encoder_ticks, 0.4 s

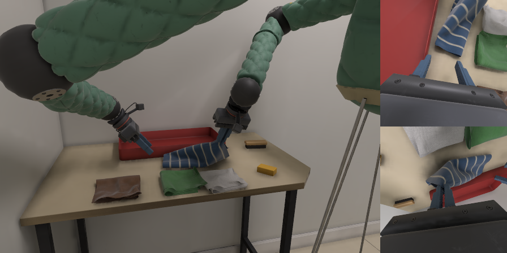R joints 84 16 -125 123 37 -84 -29, 550 38 116, 51 -9 -85, 42 89 16, 7. L joints 58 45 -83 82 112 -69 -94, 756 212 65, -30 -57 -77, -88 47 0, 60. Torso joints 865. Base. Camera -55 697 417, 73 -62 -28, -65 -76 0
3001,2225,626,3445,2468,1094,1717,7,2711,2557,1104,2979,3319,1268,980,60,865,0,0,2048

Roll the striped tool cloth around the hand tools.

3001,2226,626,3445,2469,1094,1716,7,2714,2557,1101,2989,3306,1270,982,57,865,0,0,2048
